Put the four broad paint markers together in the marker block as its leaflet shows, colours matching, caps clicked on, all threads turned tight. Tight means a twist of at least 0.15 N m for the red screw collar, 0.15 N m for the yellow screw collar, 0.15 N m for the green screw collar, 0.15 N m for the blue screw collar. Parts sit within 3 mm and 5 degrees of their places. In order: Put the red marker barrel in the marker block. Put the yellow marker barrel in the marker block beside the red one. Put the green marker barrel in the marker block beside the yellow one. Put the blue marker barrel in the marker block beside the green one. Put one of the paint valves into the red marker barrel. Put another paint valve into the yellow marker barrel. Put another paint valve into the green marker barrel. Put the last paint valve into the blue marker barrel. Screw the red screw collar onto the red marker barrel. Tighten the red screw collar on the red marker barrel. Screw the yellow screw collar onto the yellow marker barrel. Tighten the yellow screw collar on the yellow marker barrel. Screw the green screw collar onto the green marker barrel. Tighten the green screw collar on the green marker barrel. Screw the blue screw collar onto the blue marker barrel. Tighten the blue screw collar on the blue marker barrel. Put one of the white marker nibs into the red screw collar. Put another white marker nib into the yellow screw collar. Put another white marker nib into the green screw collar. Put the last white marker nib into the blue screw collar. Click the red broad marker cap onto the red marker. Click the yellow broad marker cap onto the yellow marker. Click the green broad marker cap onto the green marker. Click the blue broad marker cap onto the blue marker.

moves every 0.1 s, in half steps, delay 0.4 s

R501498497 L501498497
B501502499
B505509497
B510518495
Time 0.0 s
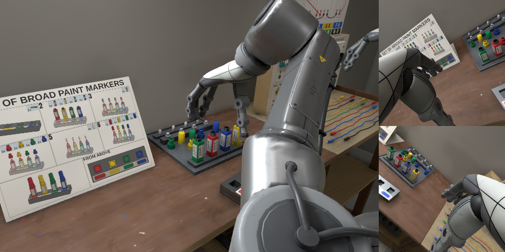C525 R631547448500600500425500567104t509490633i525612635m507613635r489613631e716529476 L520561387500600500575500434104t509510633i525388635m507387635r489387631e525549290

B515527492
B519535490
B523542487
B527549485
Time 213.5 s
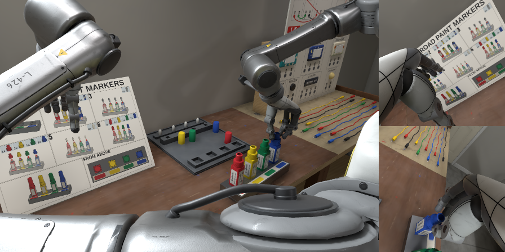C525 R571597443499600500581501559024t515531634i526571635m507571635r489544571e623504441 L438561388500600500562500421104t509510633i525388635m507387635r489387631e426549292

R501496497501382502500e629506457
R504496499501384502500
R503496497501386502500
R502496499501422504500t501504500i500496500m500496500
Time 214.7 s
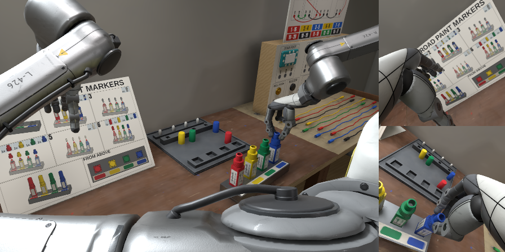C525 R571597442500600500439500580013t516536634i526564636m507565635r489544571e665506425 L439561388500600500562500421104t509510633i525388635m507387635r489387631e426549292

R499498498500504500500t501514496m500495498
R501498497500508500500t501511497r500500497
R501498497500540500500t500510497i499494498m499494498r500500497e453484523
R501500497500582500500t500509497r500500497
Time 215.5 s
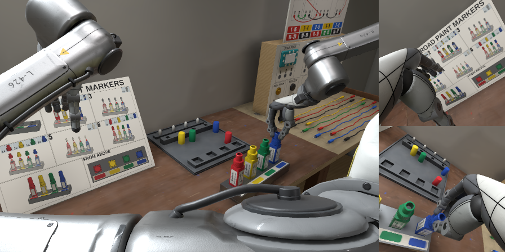C525 R571597443499600500475500597010t516538634i525563635m506564635r489544566e656503430 L439561388500600500562500421104t509510633i525388635m507387635r489387631e426548292

R501498497501616496500t501516495m500492497e400514528
R501500497499616498500t501516495r500501498
R501500497499616498500t501516495
R501500497499616498500t501516495r500501499e462528514
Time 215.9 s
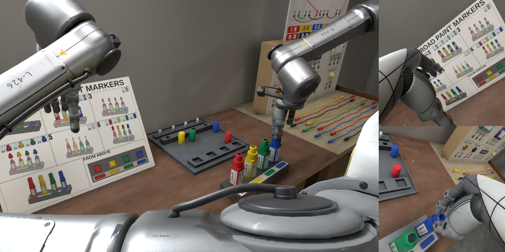C525 R571597443499600500554501584009t516538634i526561635m506564635r489545562e632502439 L438561388500600500562500421104t509510633i525388635m507387635r489387631e426548292

R502500499499616498500t501516495r500501499
R502500499498616501500t501516495
R502500499498616501500t501516495e513528508
R502500499498616501500t500516495
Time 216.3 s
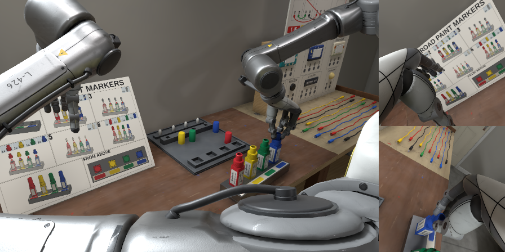C525 R571597442500600501596500526008t517538634i526562635m507564635r489546561e620507442 L438561388500600500562500421104t509510633i525388635m507387635r489387631e426549292

R502500499501616502500t500516495
R502500499501616502500t500516494
R504500499499616503500t500516494e567514491
R502500499499618503500t500516494
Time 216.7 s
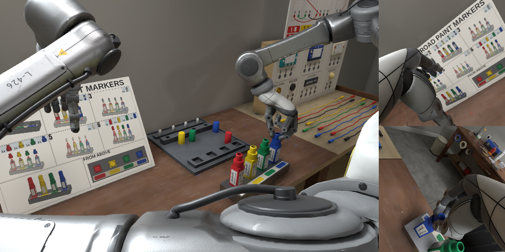C525 R571597442501600500579500438008t517538634i526562635m507564635r489546560e622512444 L438561388500600500562500421104t509510633i525388635m507387635r489387631e426548292

R502498499499618503500t500515495
R501498497499618503500t500515495
R504498499499616504500t500515495i498493498
R502498499501614504500t500513496i498494498m499493497e592490454
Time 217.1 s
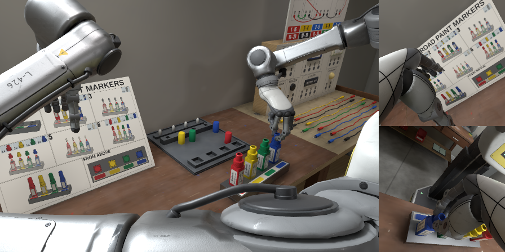C525 R571597443501600501518501402008t517538634i526562635m507564635r489546560e636515442 L439561388500600500562500421104t509510633i525388635m507387635r489387631e426548292

R501498497501578504500t500506498i499497499m500497499
Rt500499500i501500500m501500500
R499498498499506503500i500501500m500501500
Ri500501500m500501500
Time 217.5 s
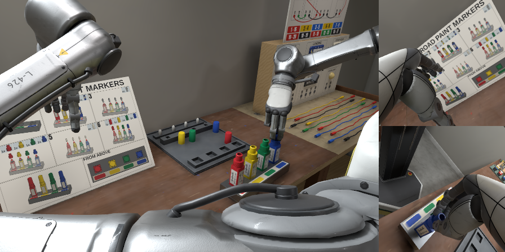C525 R571597443501600501441501420009t517538634i526562635m507564635r489546560e656515434 L439561388500600500562500421104t509510633i525388635m507387635r489387631e426549292

Rt500500499i500501500m500501500
Rt500498500i500502500m500502500
Rt499494500i500508500m500506500r500499502
Rt498491500i499512499m500510499r500499505
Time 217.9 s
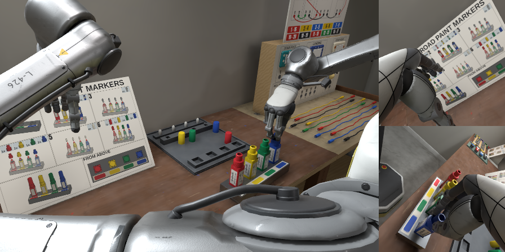C525 R571597443500600500430500429012t516536634i526563635m507565635r489546560e659514432 L438561389500600500562500421104t509510633i525388635m507387635r489387631e426549292

Rt499491500i499510500m500509500r500499507
Rt499495500m500505500r500499506
R501498497500496500500r500499505
R501498497502460499500r500498504
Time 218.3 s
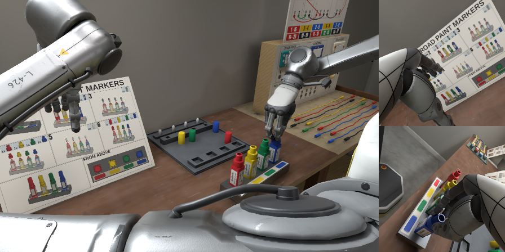C525 R571597442500600500430500429023t515531634i526570635m507571635r489546562e659514432 L439561388500600500562500421104t509510633i525388635m507387635r489387631e426549292

R499500498502416499500r500499503
R497500499499392498500
R497500499499386498500r500500501
R499498496501386497500e398500535
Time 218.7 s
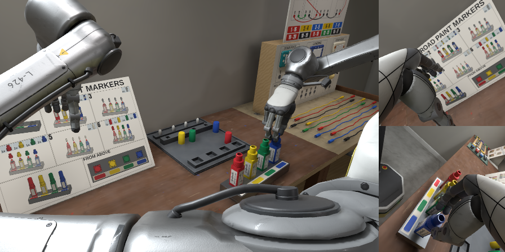C525 R572597442499600501444500417034t514526634i525576635m507576635r489544570e657514433 L439561388500600500562500421104t509510633i525388635m507387635r489387631e426549292

R499496496501384497500
R499496496501384497500e407488519
R499498496501384497500
R499498498503384497500
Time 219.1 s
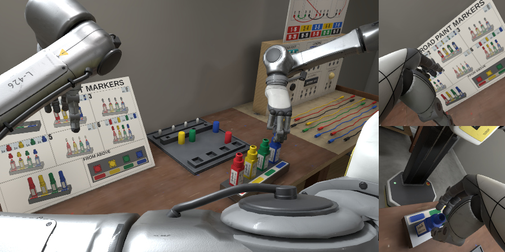C525 R571597443499600500521500402034t514526634i525576635m507576635r489543571e639516441 L439561389500600500562500421104t509510633i525388635m507387635r489387631e426549292

R501498497503386497500e444480501
R501496497501386497500
R501496497501386497500
R501496497503386497500e485472492
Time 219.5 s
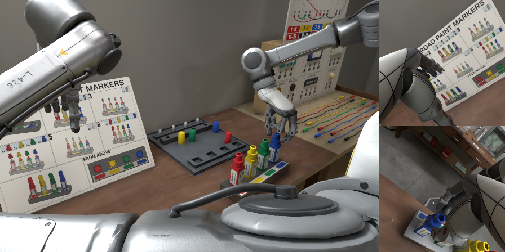C525 R571597443499600500586501449034t514526634i525576635m507576635r489543571e625513444 L438561388500600500562500421104t509510633i525388635m507387635r489387631e426548292

R501498497504386499500
R501498497502386499500
R501498497502384499500e538474486
R501496497502384499500
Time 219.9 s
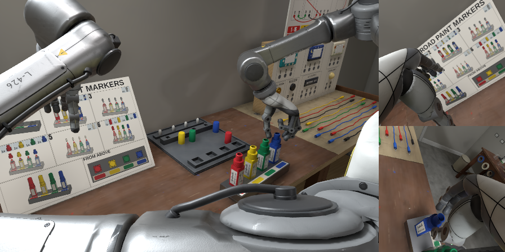C525 R571597443499600500598501518034t514526634i525576635m507576635r489543571e620508443 L438561388500600500562500421104t509510633i525388635m507387635r489387631e426549292

R501498497502390499500
R501504497502414499500
R501510497503440501500
R502514499501456502500
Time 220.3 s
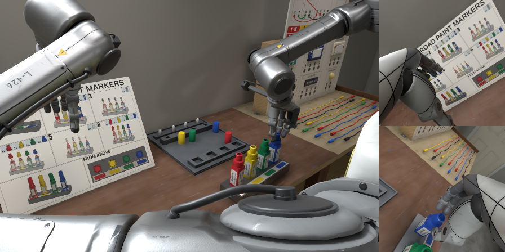C525 R571597442500600500554500584034t514526634i525576635m507576635r489543571e628503440 L438561388500600500562500421104t509510633i525388635m507387635r489387631e426548292

R502516499500462500500t500501500i500499500m500499500
R501510497500476500500t501504500i500496500m500495500e515502495
R501502497501492502500t501505500i500495500
R499498498501502502500i500495500m500495500
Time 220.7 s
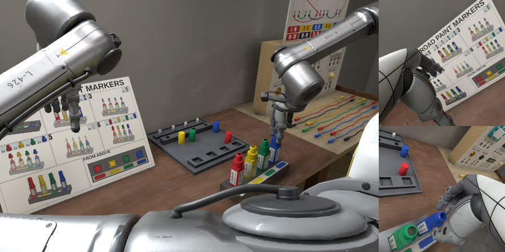C525 R571599443500600500508500600034t514526634i525576635m507576635r489543571e640503437 L439561388500600500562500421104t509510633i525388635m507387635r489387631e426549292

R501500497500504500500t501504500i500495500m500495500
R501498497500504500500i500495500m500495500
R501498497500504500500t500499500i500499500m500499500
R501498497500504500500t501511497i499496498m500496498r500500499
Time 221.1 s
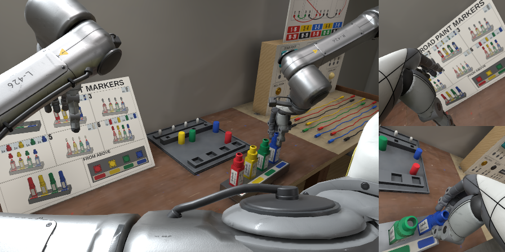C525 R571601443500600500498500600024t515530634i526571635m507571635r489543571e643504436 L439561388500600500562500421104t509510633i525388635m507387635r489387631e426549292

R499500498500510500500t502523493i498491497m499491496r500500497
R499500498500542500500t503531488i498486495m499487494
R500498500500578500500t503529489r500500497e419504524
R499498498500600500500t503529489i498485495m500485493r500500497
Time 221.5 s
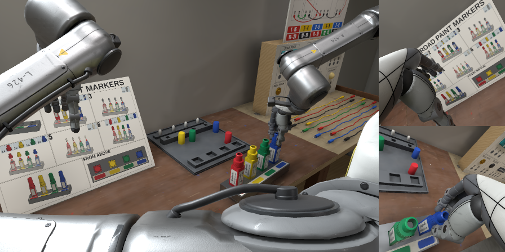C525 R571601442500600500501500600022t515531634i525569635m507569635r489543571e642504436 L439561388500600500562500421104t509510633i525388635m507387635r489387631e426549292

R499498498500606500500t502528489r500500497
R501498497500606500500t502528489r500500497e432522517
R501498497499606498500t503528489m499485494r500501497
R501498497499606498500t503529489r500501497
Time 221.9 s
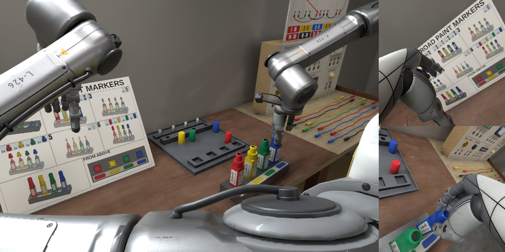C525 R571601443499600500554500584019t516533634i526568635m507569635r489543567e629505440 L438561388500600500562500421104t509510633i525388635m507387635r489387631e426549292

R502498499500606500500t503529489r500501497
R502500499498606501500t503528489r500501498e497530509
R502500499498606501500t503529489r500501498
R500498500501606502500t503529489r500501499
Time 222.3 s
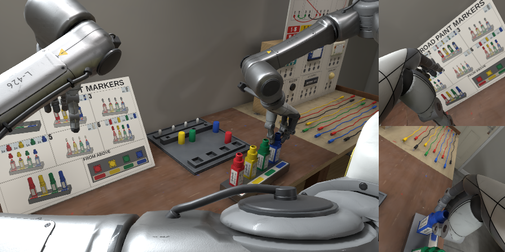C525 R571601442500600501594500533019t516533634i526568635m507568635r489544563e619510443 L439561388500600500562500421104t509510633i525388635m507387635r489387631e426549292

R502498499501608502500t502529489r500502499e532522502
R502498499499606503500t502529489
R502498499499602503500t502529489
R502498499499568503500t502529489
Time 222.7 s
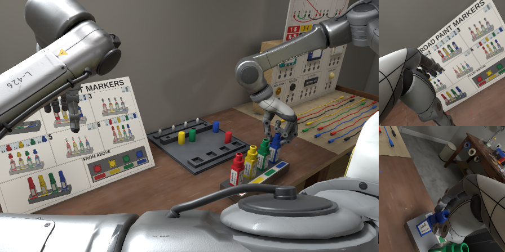C525 R571601442500600501591500459019t516533634i526568635m507568635r489545561e621515445 L438561388500600500562500421104t509510633i525388635m507387635r489387631e426549292

R502498499501530502500t502529489
Rt503529488
Rt503529488
Rt503529488
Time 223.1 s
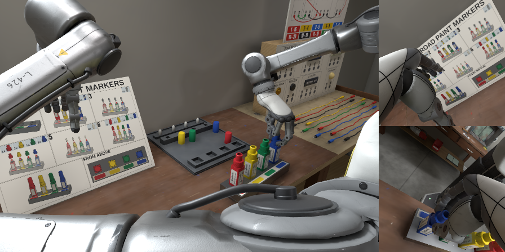C525 R571601443500600500547500412019t516533634i526568635m507569635r489547560e630518444 L439561388500600500562500421104t509510633i525388635m507387635r489387631e426549292

Rt503529488
R501498497500522500500t503529488
R501498497500564500500t503529489e537502492
R501498497500580500500t503529489
R503498497499550503500t503529489
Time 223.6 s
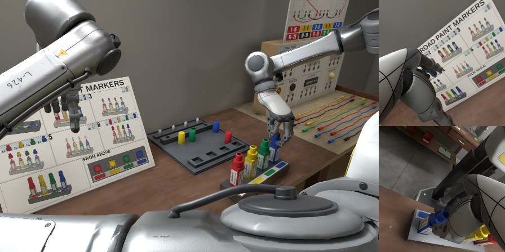C525 R571601443500600501545501411019t516533634i526567635m507569635r489547560e631518444 L439561388500600500562500421104t509510633i525388635m507387635r489387631e426549292

R501498497499518503500t503529489i497489496m499485493
Rt503530489
Rt503530489
Rt503529489
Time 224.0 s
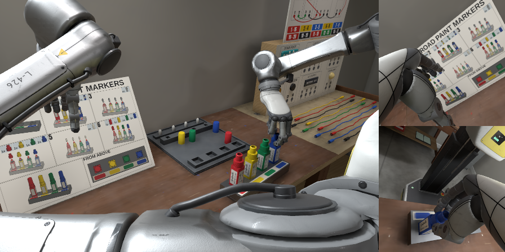C525 R572601443500600500507500400018t516532634i526566635m507568635r489547560e639518442 L439561388500600500562500421104t509510633i525388635m507387635r489387631e426548292

Rt503529489
R499498496500518500500t503529489
R499498496500554500500t503530489
R501498497500566500500t503530489
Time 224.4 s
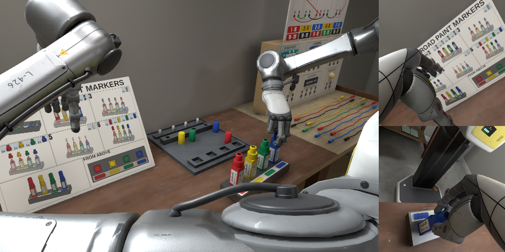C525 R571601443500600500505500400019t516533634i526566635m508569635r489547560e640519442 L439561388500600500562500421104t509510633i525388635m507387635r489387631e426548292

R501496497501544502500t503530489m498484493
Rt502528489i499492498m498482492
Rt502527489m498481492
Rt502527489i499493498
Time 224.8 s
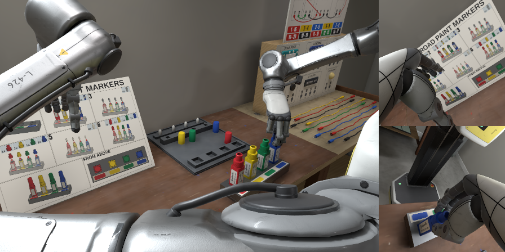C525 R571601443501600500483500402017t516534634i525564634m508570635r489547560e646519440 L439561388500600500562500421104t509510633i525388635m507387635r489387631e426548292

Rt501516495i499496498m500489496
Rt500502500i499500500m501499500
R499496498t500499500i500501500m501500500
R499496498500498500500m500501500
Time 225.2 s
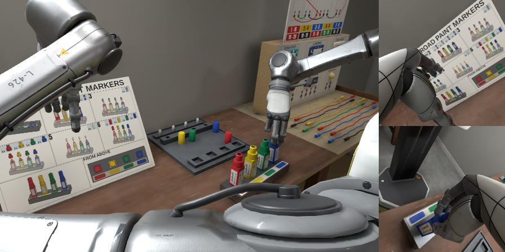C525 R571601443500600500471500404017t516534634i526563634m506571636r489547560e648519439 L439561388500600500562500421104t509510633i525388635m507387635r489387631e426548292

Rt500500499i500501499
R499498498502496499500t500500499m499501499
R499498498502496499500t499496500i499505500m499504500
R499496496500496500500t499493500i500509500m500506499r500498505
R501488497500496500500i500511501m500504500r500497507
R501468497t499497501i500507501m501500500r500497507
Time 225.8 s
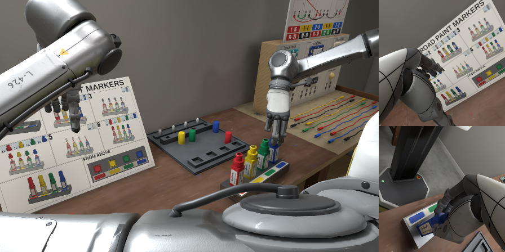C525 R571601443500600500472500404021t515532634i526565634m507573636r489547560e648519439 L439561388500600500562500421104t509510633i525388635m507387635r489387631e426548292

R496450501500490500500t501504501i500499501m500495500r500498507
R487440511500470500500e459478509
R475448521499448498500t501505500i500496500m500494500
R462462533501430497500i500499500m500499500
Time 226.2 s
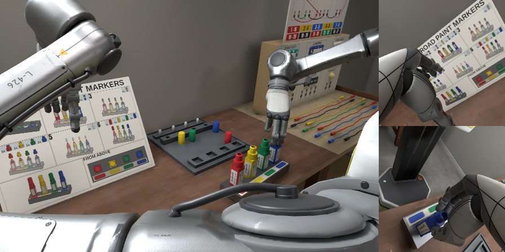C525 R571599443500600500475500403035t515526634i526575635m506578635r489545566e648518439 L439561388500600500562500421104t509510633i525388635m507387635r489387631e426548292

R456480539501418497500t501507498i500497499m500497499r500500499
R452488540501414497500t500501500i500498500m500499500r500501500
R454492540501414497500t500503499i500499500m500498499e380498513
R454494540502414499500t500505499i500498500m500496499r500501498
